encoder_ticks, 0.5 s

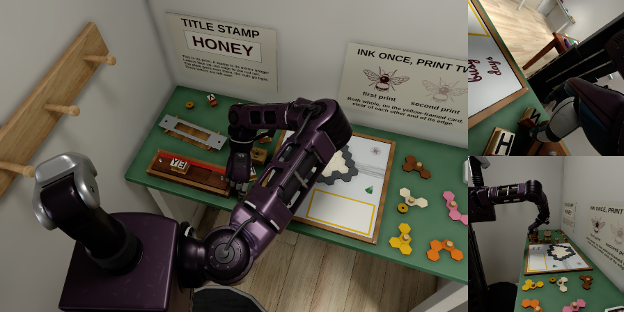R joints 102 40 -129 102 130 -76 -138, 365 -156 48, 0 14 -99, -100 3 0, 31, tips 13 10 105, 13 69 106, 6 37 62, -8 34 56, -18 33 50. Torso joints 674. Base. Camera -140 -249 980, 54 11 -84, 4 -99 -10
3209,2501,580,3210,3527,1186,477,31,13,10,105,13,69,106,6,37,62,-8,34,56,-18,33,50,674,0,0,2048

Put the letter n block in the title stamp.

3167,2495,578,3192,3502,1215,479,22,13,17,105,13,62,106,6,37,63,-8,34,55,-18,33,50,674,0,0,2048
